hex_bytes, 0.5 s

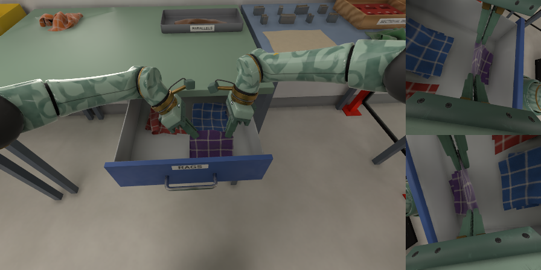R 81 471 376, -21 95 -21, -6 20 98, 3. L -26 468 371, 57 81 -13, 7 -20 -98, 4. Base. Head -3 52. Camera 1275, 0 79 61, 100 0 0

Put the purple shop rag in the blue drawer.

7D293A9097A17FB7E7F4A76A6BD8D984380A83AF27800800800800800
